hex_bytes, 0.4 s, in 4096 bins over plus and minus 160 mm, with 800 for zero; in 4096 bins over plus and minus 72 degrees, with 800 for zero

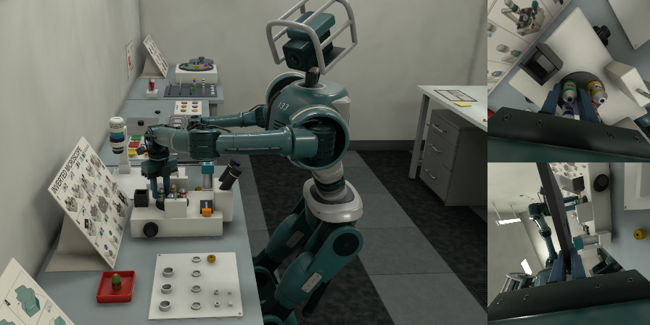R -176 666 1763, 6 1 -100, -1 100 1, 10. L -256 732 1444, 1 100 0, 76 -1 65, 33. Base. Camera 847, 1 39 92, 100 -3 0

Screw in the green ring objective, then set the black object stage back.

800800800800800800FF78037FC8048017FE2F3B42800800800
